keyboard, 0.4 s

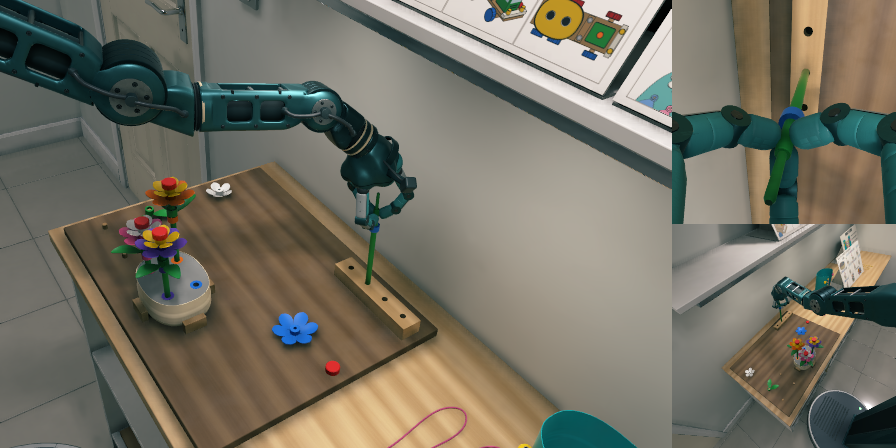R 115 638 862, 19 98 5, -98 20 -10, 7, tips 0 -12 137, 11 7 137, -10 6 137. Base. Camera 1634, 4 61 80, 100 -7 0

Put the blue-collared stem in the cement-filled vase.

> r14 j1 x7 thumb 0 8 -5 index -10 -6 -7 middle 10 -5 -8
